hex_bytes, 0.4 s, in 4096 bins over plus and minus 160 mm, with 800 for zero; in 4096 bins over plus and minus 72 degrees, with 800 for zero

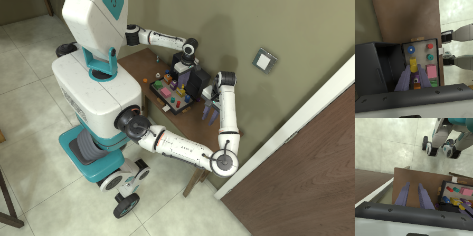R 252 783 560, 0 100 0, -67 0 74, 30. L 150 870 850, 0 100 -1, -77 0 -64, 25. Base. Camera 980, 11 81 58, 99 -14 0

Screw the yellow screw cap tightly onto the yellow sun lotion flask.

800800800800800800C4D8007EB88C800800800FF2800800800
